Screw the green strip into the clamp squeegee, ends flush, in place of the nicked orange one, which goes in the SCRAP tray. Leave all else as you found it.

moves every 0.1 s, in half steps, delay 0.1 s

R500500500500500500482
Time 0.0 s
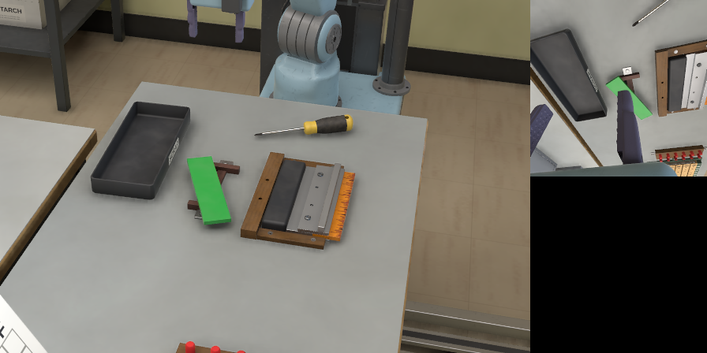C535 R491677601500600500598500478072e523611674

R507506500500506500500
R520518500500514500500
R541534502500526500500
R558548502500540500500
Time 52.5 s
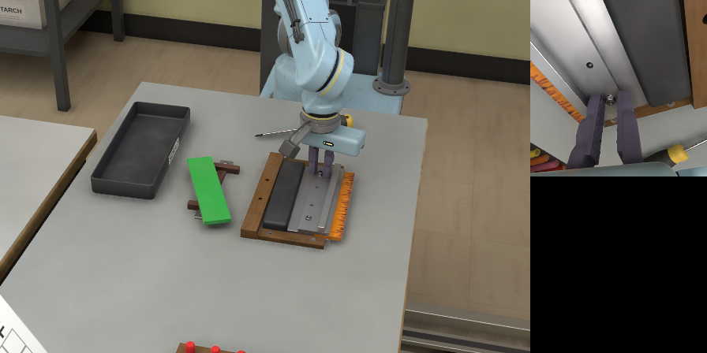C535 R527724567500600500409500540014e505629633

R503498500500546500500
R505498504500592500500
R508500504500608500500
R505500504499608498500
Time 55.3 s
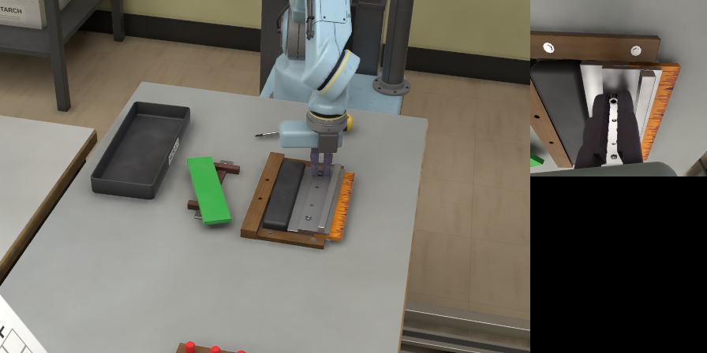C535 R530724566501600500599499514009e525625633

R498500504500390500500
R497500502498392501500
R497500502500392500500
R497500502500388500500
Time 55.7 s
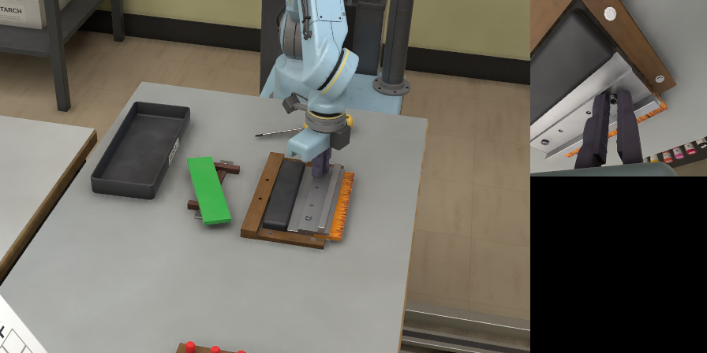C535 R529724567501600500557500582009e519625634

R496500501500390500500
R496500501500392500500
R494500499500392500500
R493500498500388500500
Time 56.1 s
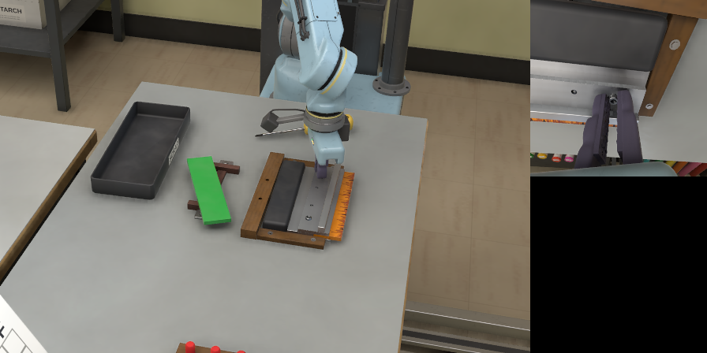C535 R529724567500600500477500597009e513626633

R495500496500388500500
R498500497502398499505
R499500498502436499500
R499500498500478500500
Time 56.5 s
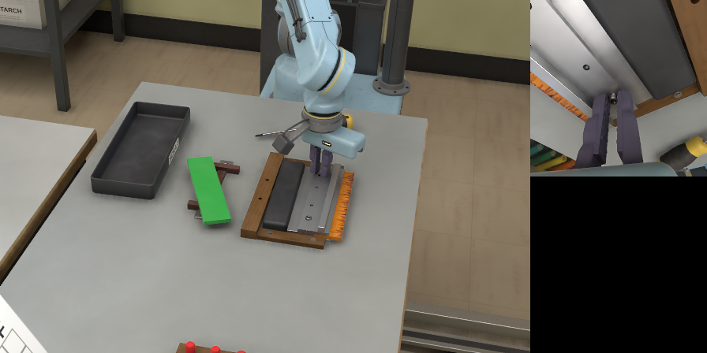C535 R528724567500600500413500549010e506629632

hold
hold
R498500501
R497500502
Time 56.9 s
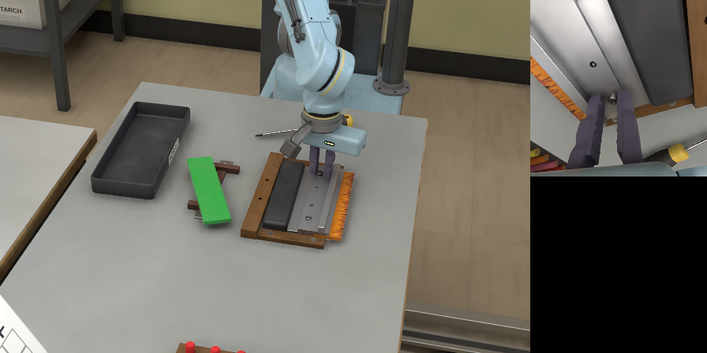C535 R528724567500600500408500540015e505629632

hold
hold
hold
R500480500
R499462498500508500500
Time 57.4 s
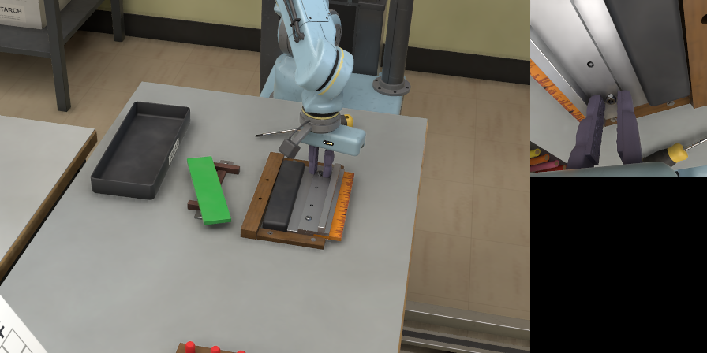C535 R527724567500600500408500540015e505629633

R498464494500542500500
R498482487500576500500
R498494484500596500500
R497498482500604500500
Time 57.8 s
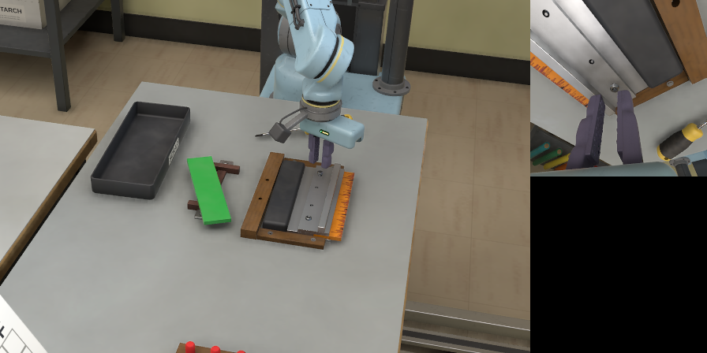C535 R527717565501600500431500572015e509627634

R497500482500608500500
R497500482500608500500
R497500482498606501500
R496500481498608501500
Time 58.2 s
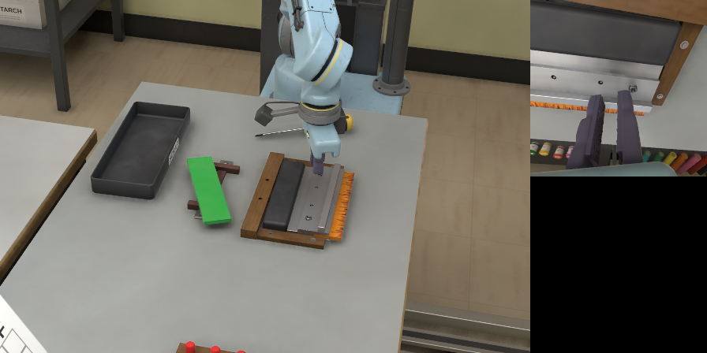C535 R526717561501600500505500600015e515627632

R497500482500608500500
R495500484500606500500
R497500482500608500500
R497500482500606500500
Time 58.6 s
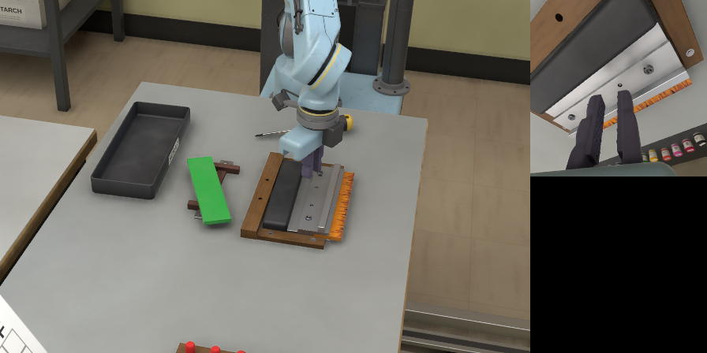C535 R525717557500600500577500564015e520628629

R497500482500606500500
R495500484500608500500
R495500484500608500500
R497502482500608500500
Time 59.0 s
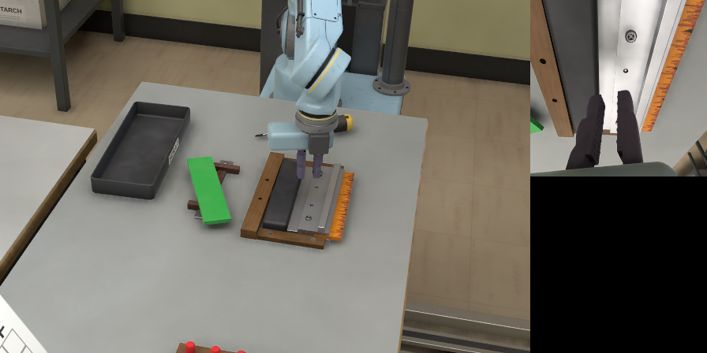C535 R524717554500600500600500499015e524629627

R499500481500606500500
R497500482500606500500
R495500484500608500500
R495502484500606500500
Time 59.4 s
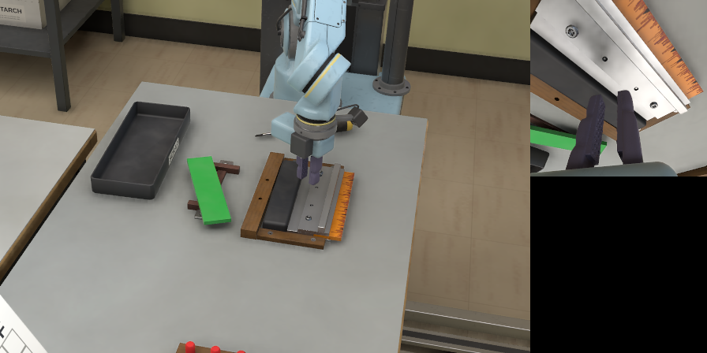C535 R523717550500600500559500419015e532632623

R497500482500606500500
R497500482500608500500
R497500482500606500500
R497500482500608500500
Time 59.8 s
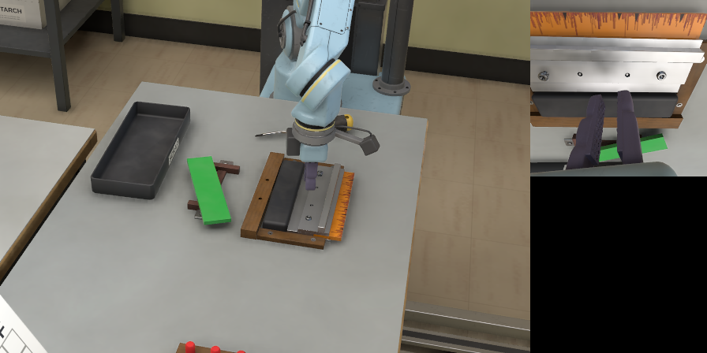C535 R523717546499600500482500402015e538635620

R497502482500608500500
R497500482500608500500
R495500484500608500500
R495500484500606500500
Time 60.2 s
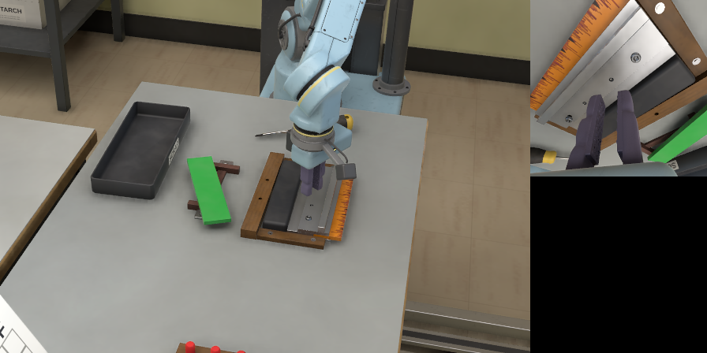C535 R522717542499600501416500445015e545640615

R496502481500608500500
R496502481498608501500
R497504482498604501500
R497508485500596500500
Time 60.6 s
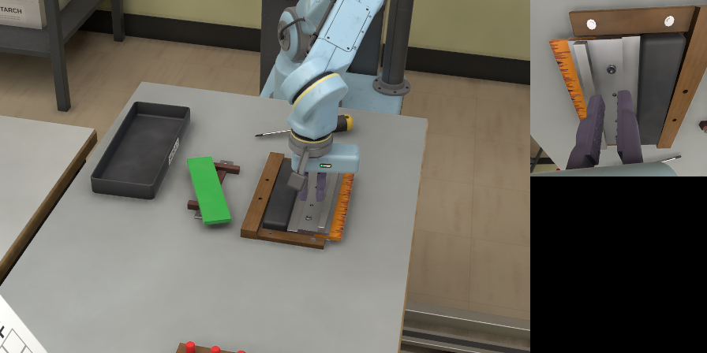C535 R521717538500600501401500514015e550645612

R497520490500566500500
R499526496498536501500e524528485
R502518499498514501500e521518492
R500508500e508506497
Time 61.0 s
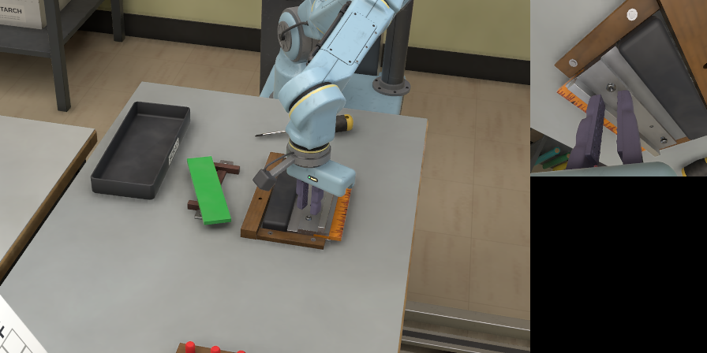C535 R521721536500600500421500562015e555652608

Re499500498
hold
hold
R500510500
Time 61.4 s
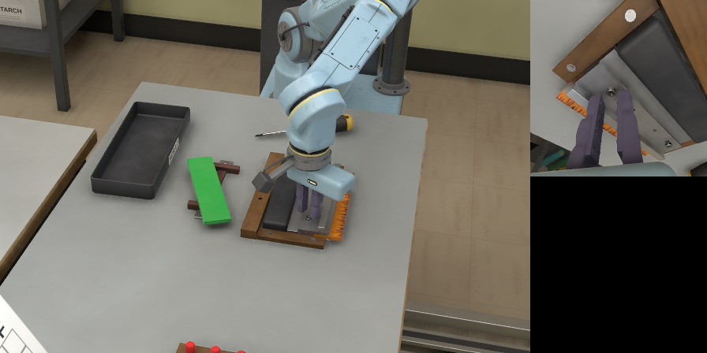C535 R521722536499600500422500563015e556653607

R502520499e511516492
R503516498e516520491
R503506498500500500494e511514495
Re505506496
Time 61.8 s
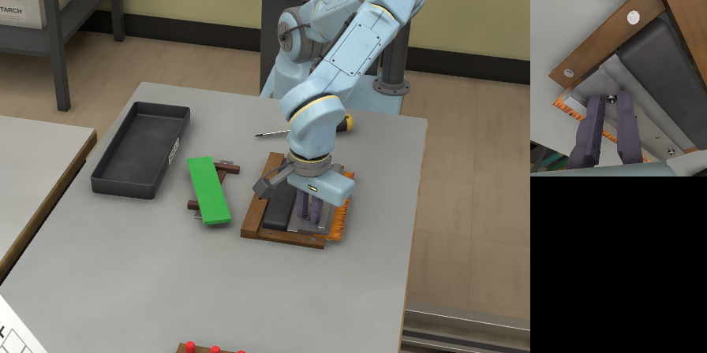C535 R521725536499600500422499563014e558656606

hold
hold
R500500500500492500500
R500500497500452500500
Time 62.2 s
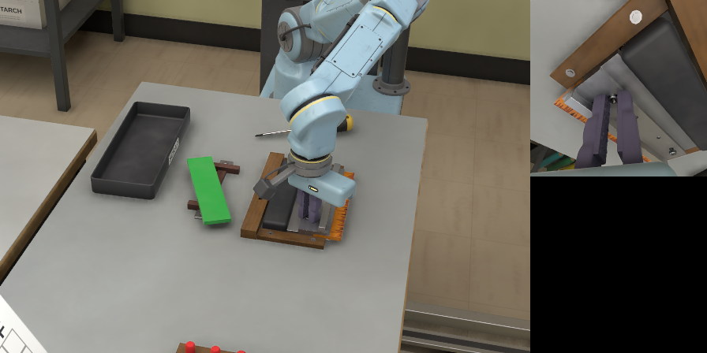C535 R521725536499600500422500563009e559656606

R499500496500408500500
R499500496500388500500
R499500496500388500500
R501500494502386499500
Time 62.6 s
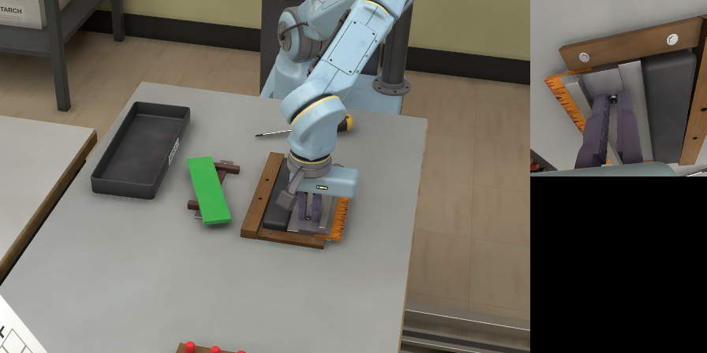C535 R521725535499600500400499510009e553652607

R502500496502386499500
R502500496500386500500
R503500498500388500500
R503500498500386500500
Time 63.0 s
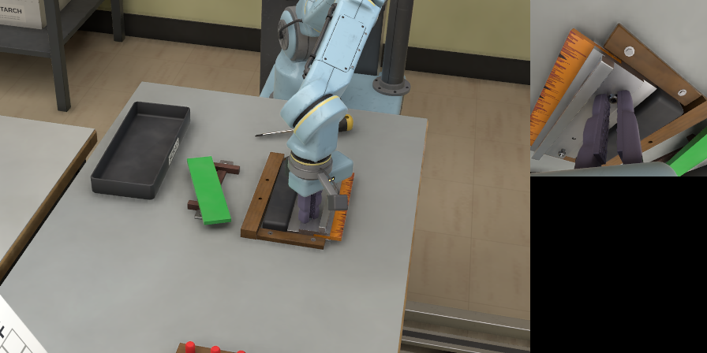C535 R521725534499600500428499431009e545648608

R503500498500386500500
R503500500500384500500
R503500500500384500500
R504500502500386500500
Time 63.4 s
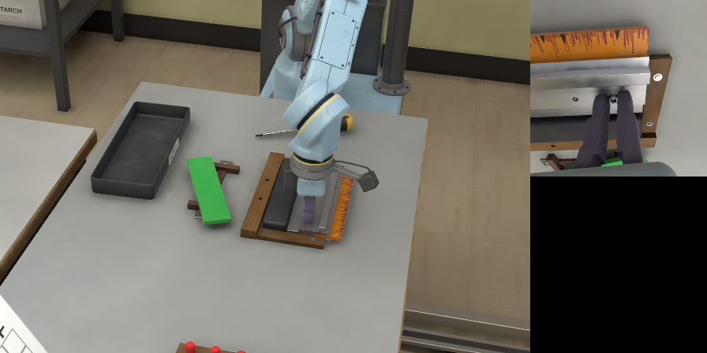C535 R522725534500600499506499400009e537645609

R504500502501386502500
R502500503501388502500
R502500503500384500500
R501500504500386500500
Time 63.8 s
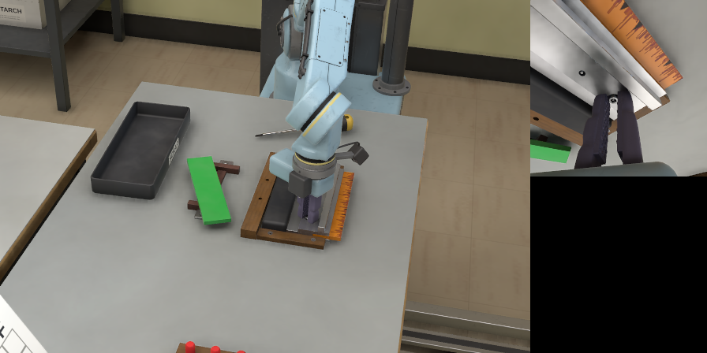C535 R523725534499600500580500440009e530644610

R501500504500384500500
R501500504500388500500
R498500504500392500500
R498500504500392500500
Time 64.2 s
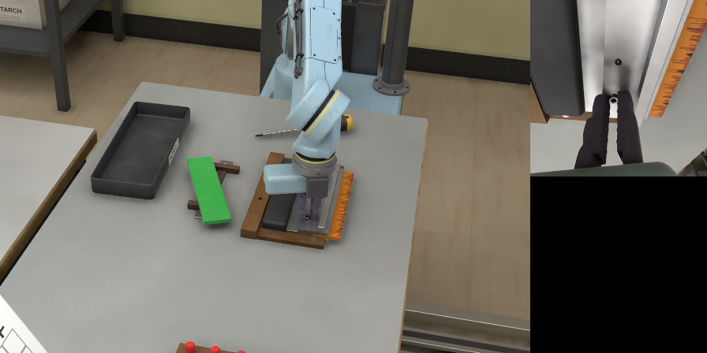C535 R523725535500600500598500522009e523643611

R498500504500390500500
R497500502500392500500
R497500502500392500500
R496500501500392500500
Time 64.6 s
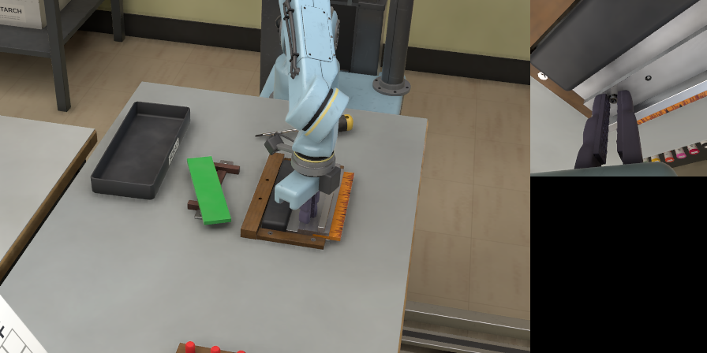C535 R523725536500600500550500586009e516643612

R496500501500390500500
R494500499500394500500
R494500499502394499500
R496500498502396499500
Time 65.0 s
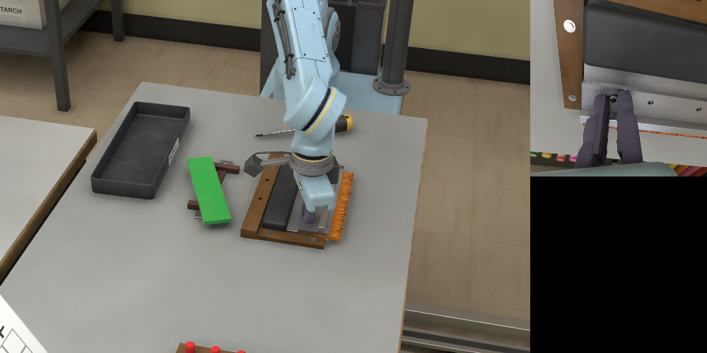C535 R522725536500600500471500596009e510644612

R496500498499398498500
R498500497499410498505
R499500498500446500500
hold
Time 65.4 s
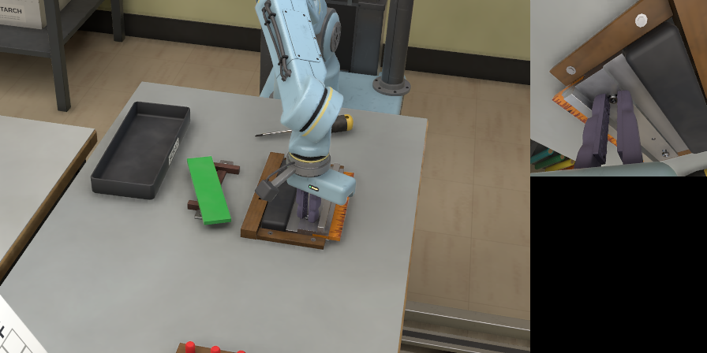C535 R521725535501600500411501546015e505647611

hold
R500500500
R498500501
R497500502
hold
